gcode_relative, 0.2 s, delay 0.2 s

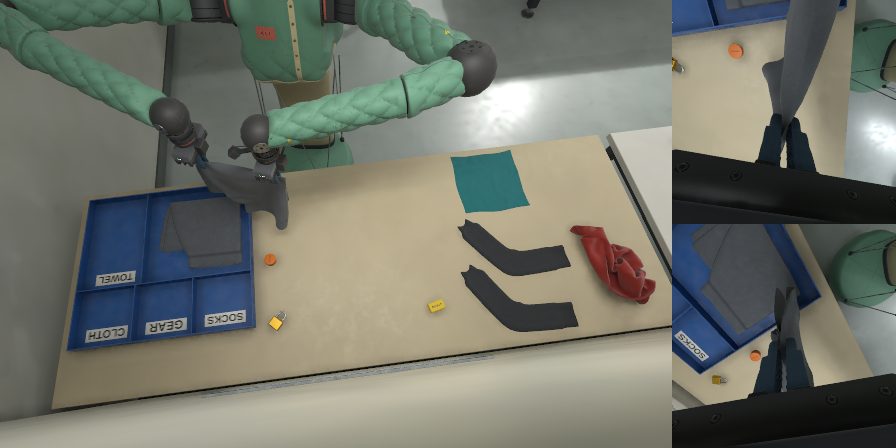R 619 -198 350, 0 0 -100, -98 20 0, 7. L 666 23 350, 0 0 -100, -98 20 0, 8. Base. Camera 1164 232 1237, -37 -3 -93, -3 100 -2

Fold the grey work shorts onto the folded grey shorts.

T1 G91 G1 X1.4 Y0.9 Z-0.6 A0.0 B0.0 C0.0 S4.1
T2 G91 G1 X1.4 Y0.9 Z-0.8 A0.0 B0.0 C0.0 S6.0
M100 (base) -1.0 -0.7 -0.3
